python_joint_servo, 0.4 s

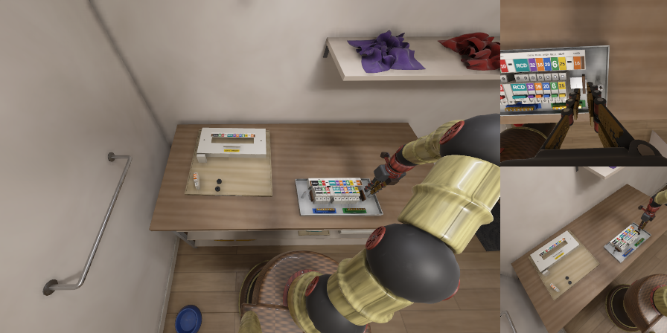R joints 36 24 31 88 1 36 138, 505 -345 923, 1 0 -100, 9 -100 0, 14. Torso joints 281. Base. Camera 48 192 1759, 54 5 -84, 8 -100 0
arm.servo_j([0.633, 0.422, 0.543, 1.533, 0.011, 0.636, 2.409])
arm.gripper.move(0.014)
torso.move(0.281)
base.move(0.000, 0.000, 0.000)

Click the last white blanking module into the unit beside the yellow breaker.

arm.servo_j([0.635, 0.419, 0.544, 1.536, 0.011, 0.635, 2.407])
